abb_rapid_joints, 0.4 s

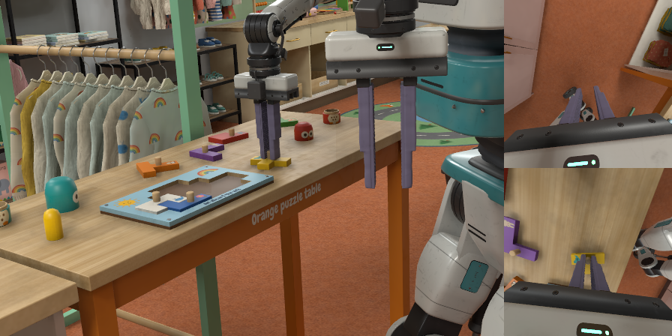R joints 77 77 -95 124 -103 77 6, 341 -335 27, 0 0 -100, -68 73 0, 12. L joints 127 77 -121 119 -80 91 105, 369 362 173, 0 0 -100, 91 -42 0, 29. Torso joints 355. Camera 692 1131 430, -20 -94 -28, -97 23 -7
T_ROB_R: MoveAbsJ [76.6,77.4,-94.9,124.4,-102.8,77.2,5.8], vmax, fine, tool0;
T_ROB_R: g_MoveTo 12.5;
T_ROB_L: MoveAbsJ [127.1,76.7,-121.0,118.6,-80.3,90.8,105.1], vmax, fine, tool0;
T_ROB_L: g_MoveTo 29.5;
Set_torso [354.8];

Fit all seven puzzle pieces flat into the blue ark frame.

T_ROB_R: MoveAbsJ [85.4,72.6,-93.3,122.0,-95.4,84.3,8.6], vmax, fine, tool0;
T_ROB_R: g_MoveTo 0.3;
T_ROB_L: MoveAbsJ [127.3,76.6,-120.9,118.4,-80.1,91.0,105.0], vmax, fine, tool0;
Set_torso [353.0];
